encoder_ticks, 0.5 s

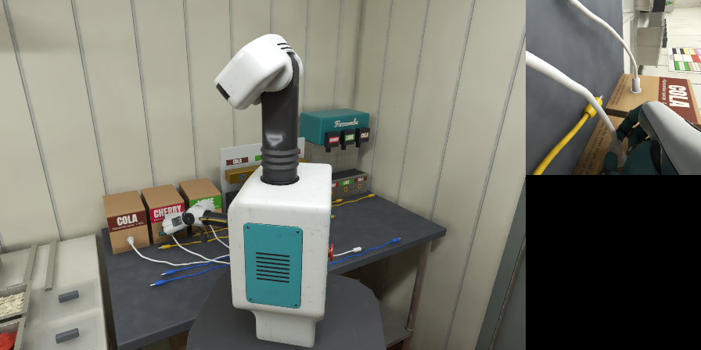R joints 9 42 76 48 -29 -71, 534 -574 43, 49 -59 -65, 77 64 0, 3, tips 20 35 105, 18 60 109, 6 45 63, -10 43 55, -22 42 50. Torso joints 390. Base. Camera -85 541 753, 19 -92 -35, -98 -20 0
2156,2526,2910,2598,1714,1238,3,20,35,105,18,60,109,6,45,63,-10,43,55,-22,42,50,390,0,0,2048

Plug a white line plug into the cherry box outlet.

2147,2527,2921,2579,1717,1258,4,20,33,105,18,62,109,7,45,63,-10,43,56,-22,42,50,390,0,0,2048
